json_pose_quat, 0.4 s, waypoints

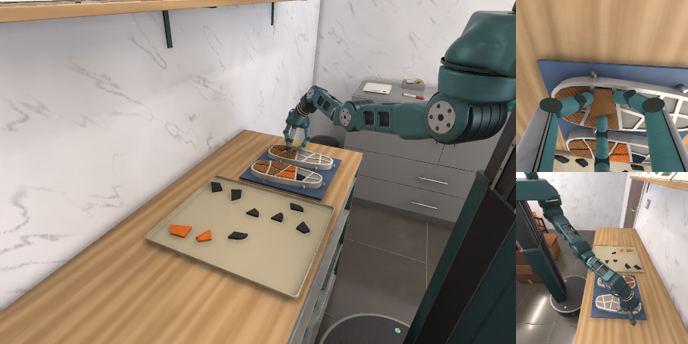R 390 -568 54, 13 10 -99, -67 74 -1, 37, tips 0 -25 152, 24 14 152, -24 14 152. Base. Camera 416 602 622, 9 -85 -51, -99 -11 1
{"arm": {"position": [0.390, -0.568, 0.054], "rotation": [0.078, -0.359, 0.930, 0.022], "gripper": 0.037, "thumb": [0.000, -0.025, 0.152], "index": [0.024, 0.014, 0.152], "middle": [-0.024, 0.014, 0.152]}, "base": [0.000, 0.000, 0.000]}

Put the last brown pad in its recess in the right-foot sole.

{"arm": {"gripper": 0.038, "thumb": [0.000, -0.026, 0.153], "index": [0.025, 0.014, 0.152], "middle": [-0.025, 0.014, 0.152]}}
